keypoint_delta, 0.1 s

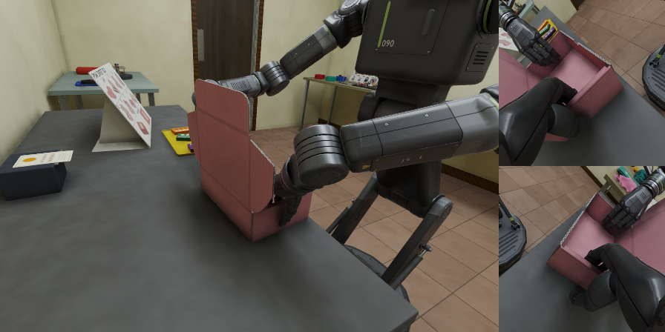R -40 327 657, 0 100 0, 58 0 -81, 36, tips 15 21 124, 21 73 126, 4 73 125, -13 73 121, -28 75 109. L 84 332 435, 0 100 0, 37 0 -93, 3, tips 16 -41 122, 21 -60 126, 3 -57 125, -12 -55 120, -27 -54 108. Base. Camera 1143, 2 43 90, 100 -5 0

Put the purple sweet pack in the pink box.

R504472496502501502498501500t500500500i500500500m500500500r500500500l500501500 L500500500498501505501501496t505468482i499524489m501510495r500501500l499500500 B500500500
